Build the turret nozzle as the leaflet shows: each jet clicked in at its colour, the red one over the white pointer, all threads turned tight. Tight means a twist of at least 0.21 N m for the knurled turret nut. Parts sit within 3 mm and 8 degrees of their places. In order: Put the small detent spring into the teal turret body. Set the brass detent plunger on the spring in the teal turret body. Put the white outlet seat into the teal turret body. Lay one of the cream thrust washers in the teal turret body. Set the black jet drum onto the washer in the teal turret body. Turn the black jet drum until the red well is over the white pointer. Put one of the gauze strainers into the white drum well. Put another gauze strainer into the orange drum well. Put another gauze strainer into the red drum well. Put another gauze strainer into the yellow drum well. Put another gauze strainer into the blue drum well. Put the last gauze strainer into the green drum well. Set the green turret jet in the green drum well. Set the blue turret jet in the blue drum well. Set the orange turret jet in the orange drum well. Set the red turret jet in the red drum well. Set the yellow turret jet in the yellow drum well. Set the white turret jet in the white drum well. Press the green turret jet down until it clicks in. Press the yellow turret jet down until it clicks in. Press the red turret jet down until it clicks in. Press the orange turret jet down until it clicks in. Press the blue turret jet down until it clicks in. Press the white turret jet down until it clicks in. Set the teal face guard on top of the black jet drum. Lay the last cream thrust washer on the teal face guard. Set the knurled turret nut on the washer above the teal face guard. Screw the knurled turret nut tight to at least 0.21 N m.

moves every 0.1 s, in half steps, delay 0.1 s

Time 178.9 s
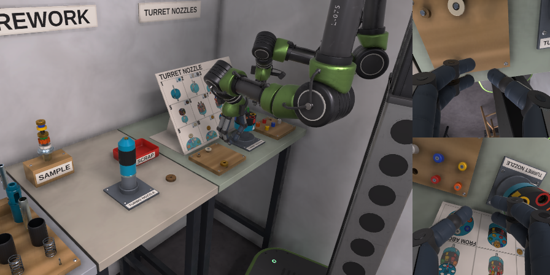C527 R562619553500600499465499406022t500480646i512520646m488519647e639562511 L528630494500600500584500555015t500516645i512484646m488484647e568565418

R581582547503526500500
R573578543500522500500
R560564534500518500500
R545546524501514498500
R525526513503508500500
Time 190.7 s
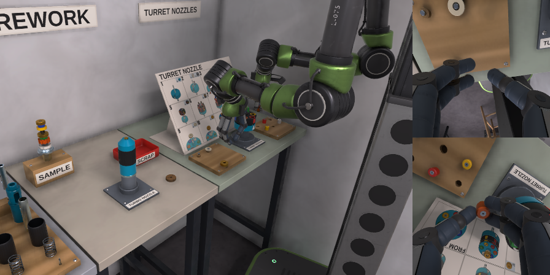C527 R558619549500600501490501401008t500486645i512512647m488511646e640562514 L528630494500600500584500555015t500516645i512484646m488484647e568565418

R457446404497474500500
R455470416497472500500
R453496437497470500500
R454516459498470499500t500503499m500498500
R460524479500474500500t500502499i500497499m500499500
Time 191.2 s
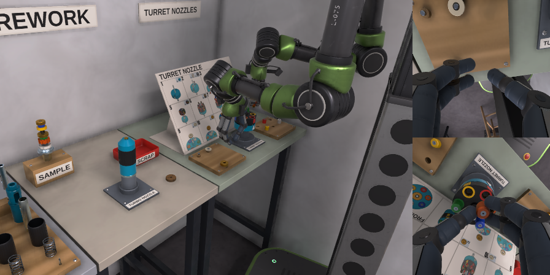C527 R549609530500600500510500400008t500487645i512513647m488511646e635563520 L528630494500600500584500555015t500516645i512484646m488484647e568565418

R468526492499480502500
R481516497
R493508499
hold
hold
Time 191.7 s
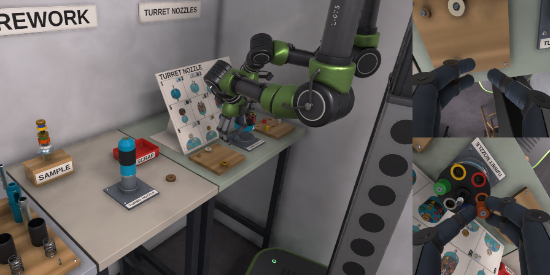C527 R542614527500600500523500403009t500486645i512513647m488511646e631564520 L528630494500600500584500555015t500516645i512484646m488484647e568565418

R503514500
R503528500
R503534500
R503526500i500498499
R501516498t500501500i500499500m500499500
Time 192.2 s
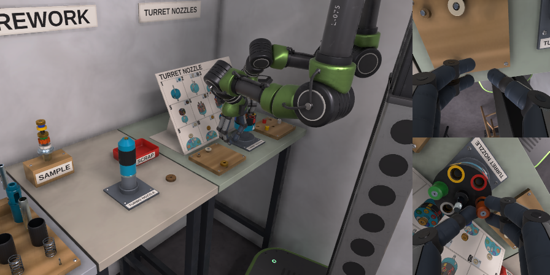C527 R542618527500600500523500403009t500486645i512513647m488511646e632564520 L528630494500600500584500555015t500516645i512484646m488484647e568565418

Rt500499500i500501500m500501500
Rt500498500i500502500m500502500
Rt500497500i500503500m500503500
hold
hold
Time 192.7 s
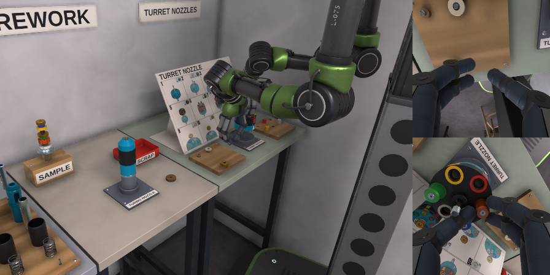C527 R542620527500600500523500403014t500484645i512515647m488514647e632564520 L528630494500600500584500555015t500516645i512484646m488484647e568565418

hold
hold
Rt500499500
hold
hold
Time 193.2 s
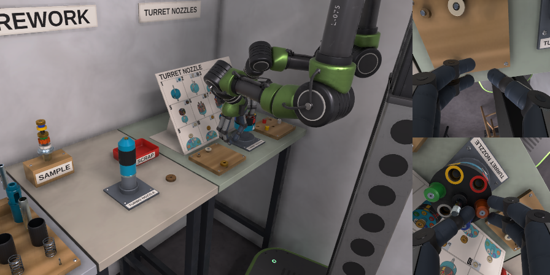C527 R542619527500600500523500403015t500483645i512516647m488514647e632564520 L528630494500600500584500555015t500516645i512484646m488484647e568565418

Rt500499500
R503490500
R503476500
R503464503t500497500i500503500m500504500
R505458504
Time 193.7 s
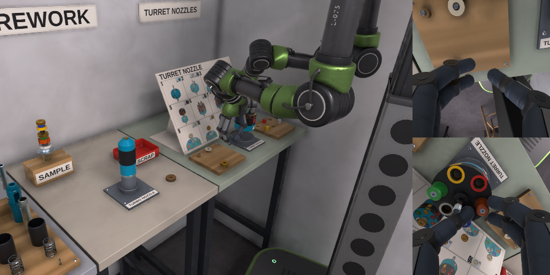C527 R542616527500600500523500403017t500482645i512517647m488515647e632564520 L528630494500600500584500555015t500516645i512484646m488484647e568565418

R510456513m500504500
R521454525
R532464543501502498500t500500501
R545480558
R553506573500504500500
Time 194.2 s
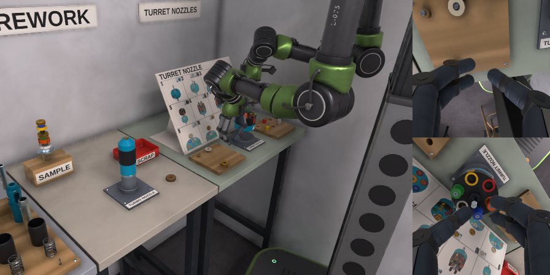C527 R547608534500600500522500402022t500480646i512519647m488519647e636563519 L528630494500600500584500555015t500516645i512484646m488484647e568565418

R561534582502506501500
R562558585502508501500
R560574584
R556580583503506500500
R556582583
